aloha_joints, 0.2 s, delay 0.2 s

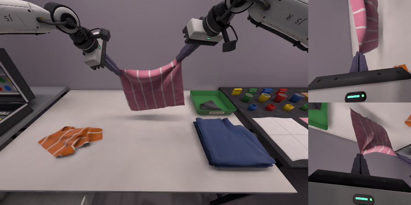R joints 108 36 -81 85 -93 70 -146, 642 -116 1230, 61 33 -72, -35 93 13, 2. L joints 129 36 -124 82 -66 52 -52, 651 182 1161, 53 -25 -81, -84 -7 -53, 2. Torso joints 397. Base. Head 0 40. Camera 155 0 1376, 77 0 -64, 0 -100 0
[2.250, 0.624, -2.161, 1.429, -1.159, 0.900, -0.900, 0.01, 1.892, 0.634, -1.417, 1.476, -1.631, 1.222, -2.545, 0.02, 0.397, 0.000, 0.000, 0.000, 0.000, 0.698]

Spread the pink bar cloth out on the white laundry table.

[2.328, 0.514, -2.200, 1.381, -1.259, 0.959, -0.812, 0.00, 1.849, 0.616, -1.390, 1.359, -1.567, 1.192, -2.721, 0.04, 0.397, 0.000, 0.000, 0.000, 0.000, 0.698]
